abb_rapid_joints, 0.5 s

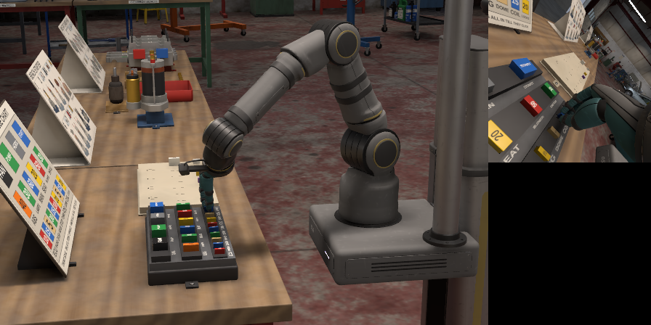R joints -23 16 2 112 -41 75 130, 420 36 46, 2 -9 -100, 7 -99 9, 0, tips 13 34 105, 19 47 105, 5 46 105. Torso joints 444. Base. Camera 534 1672 628, -11 -95 -29, -99 12 -1
MoveAbsJ [-22.8,16.0,2.2,111.6,-41.2,74.5,130.5], vmax, fine, tool0;
g_MoveTo 0.0;
Set_thumb [12.6,34.1,104.5];
Set_index [19.4,47.1,105.1];
Set_middle [5.2,46.3,105.3];
Set_torso [443.8];
Set_base [0.0,0.0,0.0];

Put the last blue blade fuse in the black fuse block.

MoveAbsJ [-22.8,16.6,2.2,112.0,-41.3,73.8,131.2], vmax, fine, tool0;
g_MoveTo 0.5;
Set_thumb [14.6,55.1,94.5];
Set_index [17.9,37.6,101.1];
Set_middle [4.2,36.3,99.3];
Set_base [0.1,0.2,0.0];
